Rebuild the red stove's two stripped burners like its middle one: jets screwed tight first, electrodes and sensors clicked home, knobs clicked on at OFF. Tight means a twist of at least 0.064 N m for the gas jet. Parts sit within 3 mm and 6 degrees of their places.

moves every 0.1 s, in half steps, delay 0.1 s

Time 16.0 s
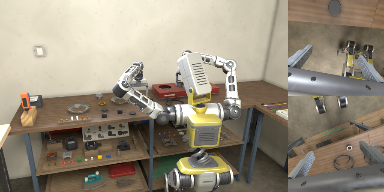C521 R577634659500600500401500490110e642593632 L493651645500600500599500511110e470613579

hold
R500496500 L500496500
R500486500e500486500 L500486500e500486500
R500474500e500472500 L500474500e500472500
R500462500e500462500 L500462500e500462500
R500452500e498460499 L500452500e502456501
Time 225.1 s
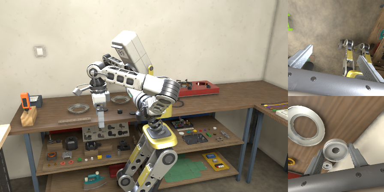C521 R433659765509598515414500551057e480621709 L458615479500600500473500596110e527577468

B437500499
B434500499
B431500499
B429500499
B428500499
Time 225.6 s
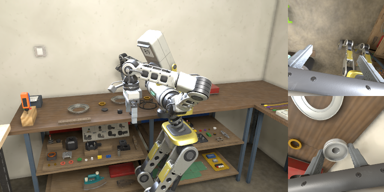C521 R468659774509598515414500551057e514621718 L491615489500600500474500596110e560577477

B428500499
B428500499
B428500499
B429500499
B431500499
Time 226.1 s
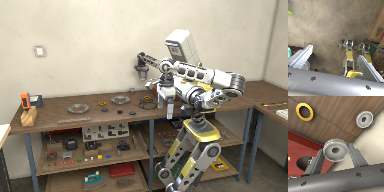C521 R507659785509598515414500552057e553621728 L529614499500600500474500597110e598577487

B434500499
B437500499
B441500499
B445500499
B449500499
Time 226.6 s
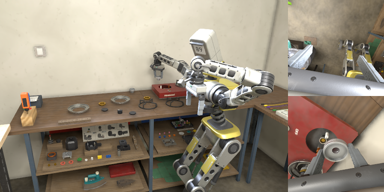C521 R542659794509599515415500552057e588621737 L564614508500600500474500597110e632577496

B454500500
B459500500
B465500499
B471500499
B478500500
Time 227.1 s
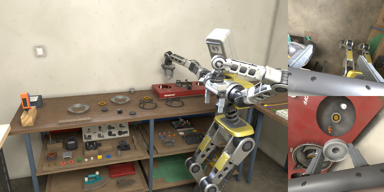C521 R566659800509599515415500552057e612621743 L587614514500600500474500597110e655577502

B484500500
B491500500
hold
hold
hold
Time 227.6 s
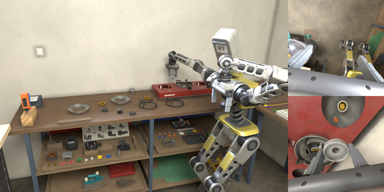C521 R574659802509599515415500552057e619621745 L594614516500600500475500597110e663577504

hold
hold
hold
R525500505
R554500510500502500500
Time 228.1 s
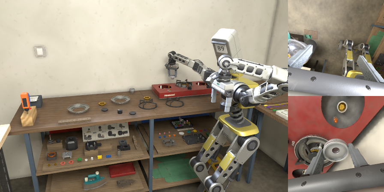C521 R573659802509598515415500552057e619621745 L594614516500600500475500597110e663577504

R580498514500504500500
R593498516500506500500e566506499
R601498519500506500500e567506495
R603500520500506500500e563506490
R603500520e558504489
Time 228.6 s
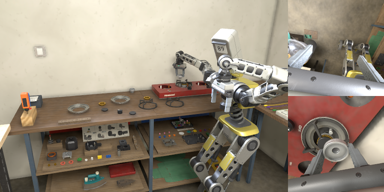C521 R594659806509598515417500555057e635622745 L594614516500600500474500597110e663578504

R603500520498504499500e551504486
R603500520498506499500
R601502519500506500500
R601504519500506500500
R601510519500506500500
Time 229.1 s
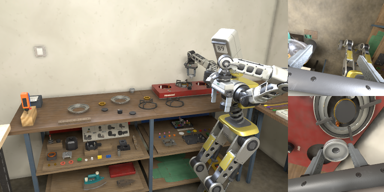C521 R623659811510599514419500559057e649622741 L594614516500600500475500597110e663577504

R597520518501504498500e527508489 Le500500500
R588532517501504498500
R566550514
R543562508500502500500
R521558505
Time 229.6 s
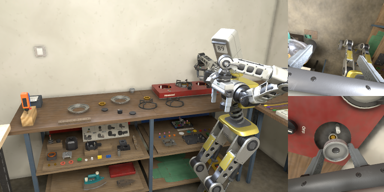C521 R647667816511599513422500562057e655624739 L594614516500600500475500597110e663577504

R506546502
R500526500
hold
hold
hold
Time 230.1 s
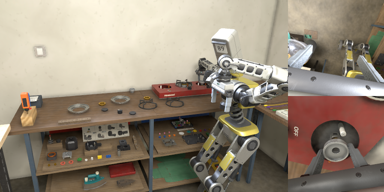C521 R649677816511599513422500563057e656629738 L594614516500600500475500597110e663577504

R498506499
R499516497
R501522498
R500522500
hold
R500504500
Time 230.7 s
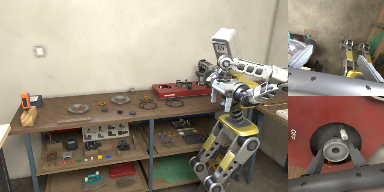C521 R649681816511599513422500563057e656631738 L594614516500600500475500597110e663577504

R500502500
hold
R500502500500500500511
hold
hold
hold
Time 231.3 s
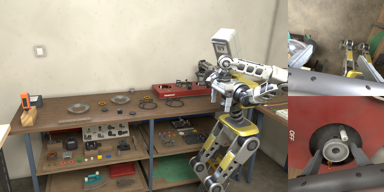C521 R649682816511599513422500563068e656631738 L594614516500600500475500597110e663577504

R498496499
R494472498
R488448496500500500507e501482503
R465436488e502482501
R440440478500498500500e503484499
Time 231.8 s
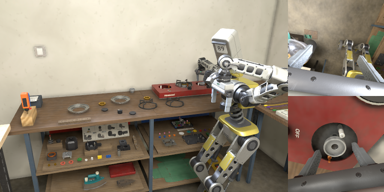C521 R647674815511599513422500563075e656629738 L594615516500600500474500597110e663578504

R418452470500494500500e499488502
R405468466500494500500e489498505
R400482462500496500500e483506507
R398494461500496500500e479502510
R396498460500494500500e474490513
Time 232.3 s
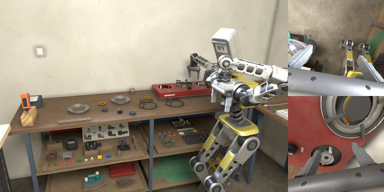C521 R623664806510598515420500559075e655627739 L594615516500600500475500597110e663577504

R397500458500494500500e471482514
R397500458499494502500e465474515
R400500458497494501500
R400502458500494500500
R399504457500494500500
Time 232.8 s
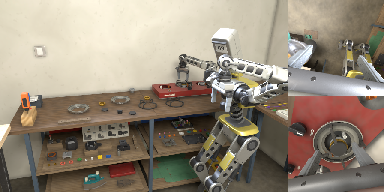C521 R595664795510598515416500555075e646622742 L594614516500600500475500597110e663577504

R398508454499494502500e440502512
R400512455499494502500e437506510
R401514456500494500500e434502508
R403516455500496500500e432498504
R402518452500496500500e427496500
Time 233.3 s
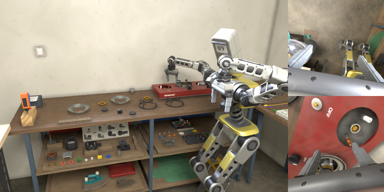C521 R568667783509598515414500550075e630622745 L594614516500600500474500597110e663577504

R402518452500494500500e426496498
R405518451500494500500e424498491
R405518451499494502500
R403518450501494503500
R404518449502494501500
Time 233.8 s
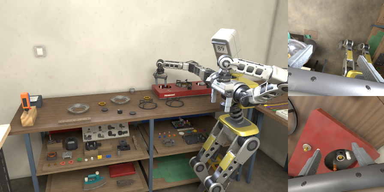C521 R541672770508598515411500546075e609622744 L594614516500600500475500597110e663578504

R406524450500494500500
R410534450
R421548455500496500500
R433558463502496501500
R451552473501496503500e449510468
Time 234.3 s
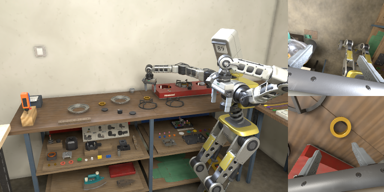C521 R517682757508598516409501542075e585623735 L594614516500600500475500597110e663578504

R468540480
R482520490
hold
hold
hold
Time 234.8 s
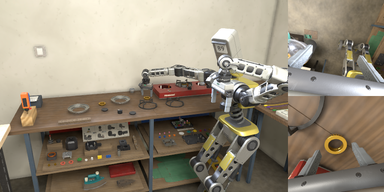C521 R511689753507598516409500541075e577625729 L594614516500600500475500597110e663577504

R500514500
R499526502
R499528502
R498522499
R500512500
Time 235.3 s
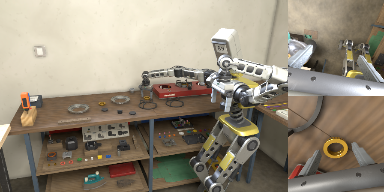C521 R511694754507598516409500541075e576627728 L594614516500600500475500597110e663577504

hold
hold
R500500500500498500460
R500500500500498500460
R500500500500500500460
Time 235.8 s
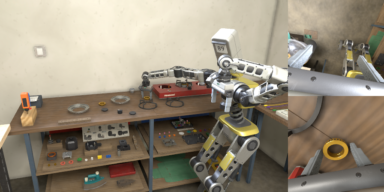C521 R511695754507598516408500540058e576628728 L594614516500600500475500597110e663577504

R500500500501502498490
R500500500500500500490
R500500500500500500490
hold
hold
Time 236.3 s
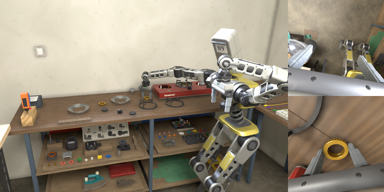C521 R511695754507598516409500541058e576628727 L594614516500600500475500597110e663577504

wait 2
R505476503
R514450507
R534432518500502500500
R552428526
R562430533498504499500
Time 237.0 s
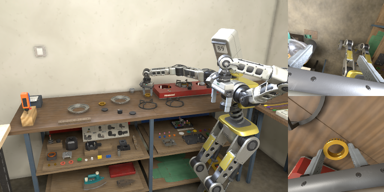C521 R514686755507598516409500541058e581624731 L594614516500600500475500597110e663577504

R568436535
R578452539500504500500
R586468545500506500500
R592478546500506500500
R592480546500506500500
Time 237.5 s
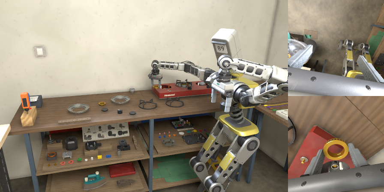C521 R535671766507598516410500544058e601621742 L594614516500600500475500597110e663577504

R593480545
R593480545499504497500e574508510
R593480545499506497500e571512506 Le500504500
R593480545500506500500e569508502
R594480543500506500500
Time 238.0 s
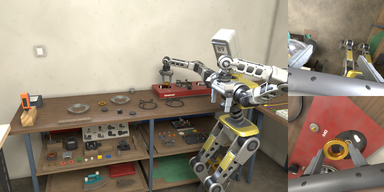C521 R560666778509598515413500549058e622623745 L594614516500600500475500597110e663578504

R594482543500506500500
R594488543500506500500e566488492
R596494544e563490490
R596498544501504498500
R597500543501506498500
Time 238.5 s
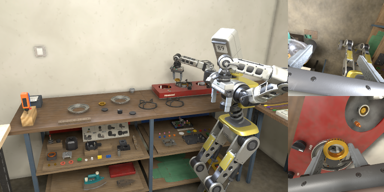C521 R586662790509599515415500553058e641621744 L594614516500600500475500597110e663577504

R597498543500506500500e546500486
R597498543500506500500e542504485
R596500540500506500500e537500485
R596500540501506498500e531498487
R599500539501506498500
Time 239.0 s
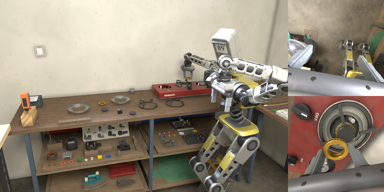C521 R613662801510599514418500557058e653621740 L594614516500600500474500597110e663578504

R596502540500506500500
R595508539500504500500
R594518536501504498500
R583524531501504498500
R565526525500504500500
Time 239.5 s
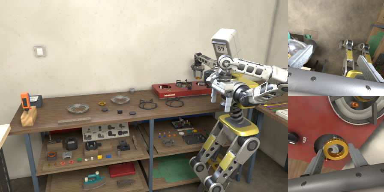C521 R639665812511598514421500561058e658620737 L594614516500600500475500597110e663578504

R539530517
R517534507
R506522502e501518498
hold
hold
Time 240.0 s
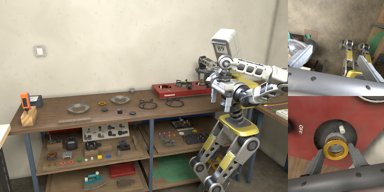C521 R649673816511598513422500562058e657623738 L594615516500600500474500597110e662578504

hold
R498508499
R498516499
R500520500
R500520500
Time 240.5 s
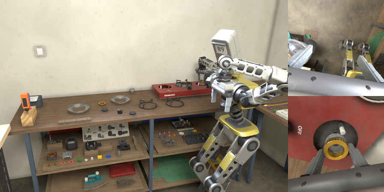C521 R649674816511598513422500562058e657625738 L594614516500600500475500597110e662578504

R500512500
hold
R500500500
hold
R500500500500500500511
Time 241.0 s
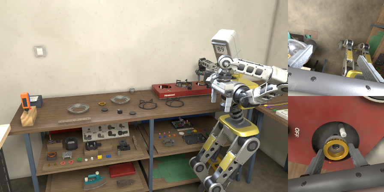C521 R649677816511598513422500563058e657626738 L594614516500600500475500597110e662578504

hold
hold
hold
R498496499
R492476497
R485456494
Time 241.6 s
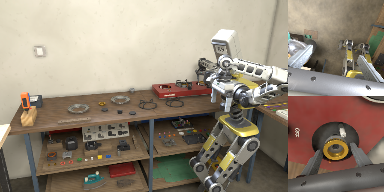C521 R649676815511598513422500563069e657626738 L594614516500600500475500597110e662578504

R461452483499502502500
R439460472498502503500
R421470463496502502500e500494500
R409478456496502502500e495504504
R404488453496502502500
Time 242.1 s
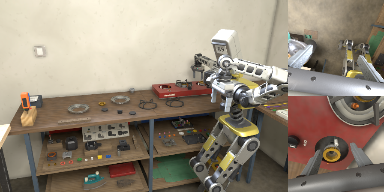C521 R634665809510599512423500564069e658621737 L594614516500600500475500597110e662578504

R405496451495502504500
R406502450495502504500
R404502449495502504500
R405500447495500504500
R408500446497500505500e470492511
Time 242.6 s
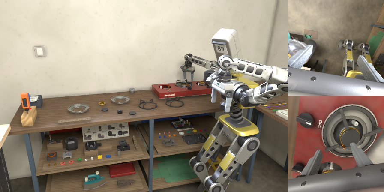C521 R608665795507599508424500565069e654622739 L594614516500600500474500597110e663578504

R409502445497502505500
R409504442495502504500
R410508440495502504500
R413512440
R414512438496502502500e453510511
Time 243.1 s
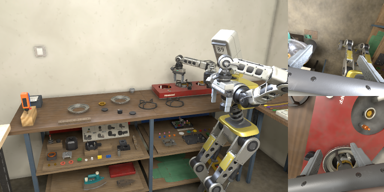C521 R583666780504600504425500566069e645620743 L594614516500600500475500597110e662578504

R414514438495502504500e449512511
R415514436497502505500e448508508
R416514435497502505500
R417514433495502504500
R418514432
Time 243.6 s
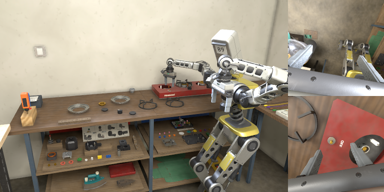C521 R559670762501600501426500568069e630622745 L594615516500600500474500597110e662579504

R420514430498502503500
R421514428497502505500
R423514428495502504500
R423514428495500504500
R423514425497500505500
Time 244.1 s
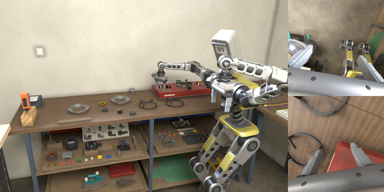C521 R538673743498600498427501569069e613622745 L594614516500600500475500597110e662578504

R427514423497502505500
R427514423497502505500
R430514422497502505500
R429514420497502505500e431500467 Le498500499
R431512421496502502500
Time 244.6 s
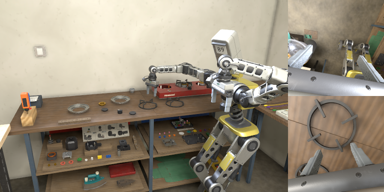C521 R518678722494600494428500570069e593624739 L594614516500600500475500597110e662578504

R432512419496502502500
R434516416497502505500
R434514416497502505500
R437516415497502505500
R440522415497502505500
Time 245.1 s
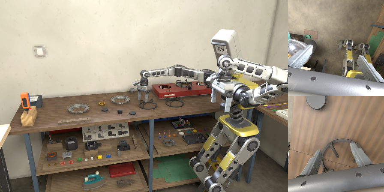C521 R499681699492599491430500571069e574625726 L594614516500600500475500597110e662579504

R441526416
R444526420498500503500
R450526424497502505500
R460522441
R472516459
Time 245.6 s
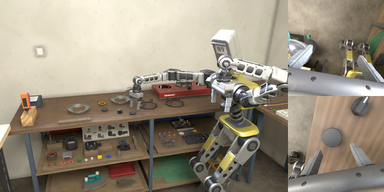C521 R484688677489599489431500572069e560629708 L594614516500600500475500597110e662579504

R486508478499500502500
hold
hold
hold
R500500500
R500506500
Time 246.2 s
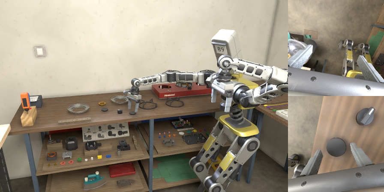C521 R482690673488599488431500572069e557630702 L594614516500600500475500597110e662579504

R502520501
R502526501
R501524503
R500516500
hold
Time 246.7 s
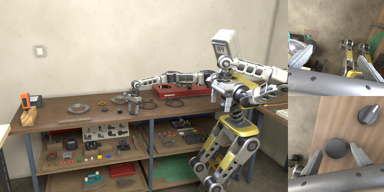C521 R482694673488599488431500572069e557632702 L594614516500600500475500597110e662579504

R500500500
R499500502500500500460
R500500500500500500460
R500500500500500500460
R500500500500500500490
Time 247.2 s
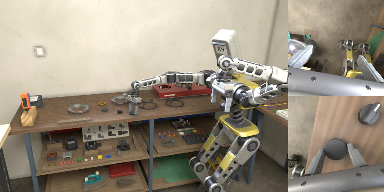C521 R482695673488599488431500572052e557632701 L594614516500600500475500597110e662579504

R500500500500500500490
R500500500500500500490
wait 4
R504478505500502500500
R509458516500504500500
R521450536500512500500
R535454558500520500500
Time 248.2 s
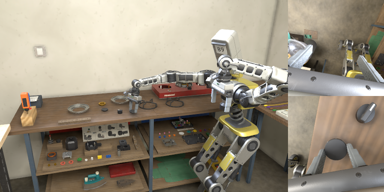C521 R483691675487599488432500573052e558630704 L594614516500600500475500597110e662579504

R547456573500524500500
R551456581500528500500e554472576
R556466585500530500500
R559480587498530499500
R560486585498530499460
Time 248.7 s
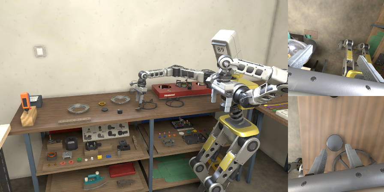C521 R495679694484598492451499587042e571624724 L594615516500600500474500597110e662579504

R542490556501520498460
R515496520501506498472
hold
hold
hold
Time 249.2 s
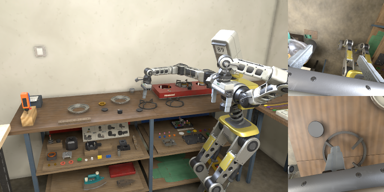C521 R504677706484598494464500593000e581624732 L594615516500600500474500597110e662579504

R493504483
R483510464500500500540
R474518446500500500540
R469526435500500500540
R472536439500500500533
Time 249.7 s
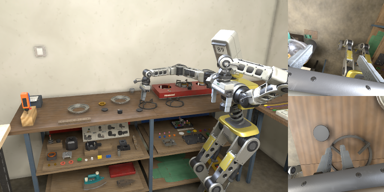C521 R500679700484599494464500593037e577624728 L594614516500600500475500597110e662579504

R478540451
R484538467
R490530479
R497518491
R498506499
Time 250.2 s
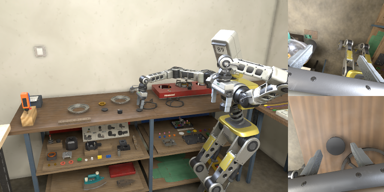C521 R495689688484599494464500593070e569628721 L594614516500600500475500597110e662579504

hold
hold
R500512500
R501524503
R501526503
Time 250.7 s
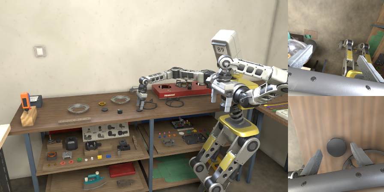C521 R495691688484598494464500593070e569628721 L594614516500600500475500597110e662579504

R500520500
R500510500
hold
hold
R500500500500500500460
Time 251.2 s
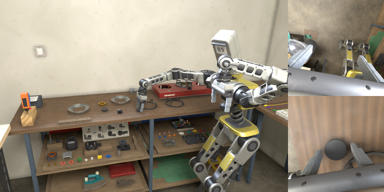C521 R495695688484599494464500593070e569630720 L594614516500600500475500597110e662579504

R500500500500500500460
R500500500500500500460
R500500500500500500490
R501500498500500500490
R501500498500500500490
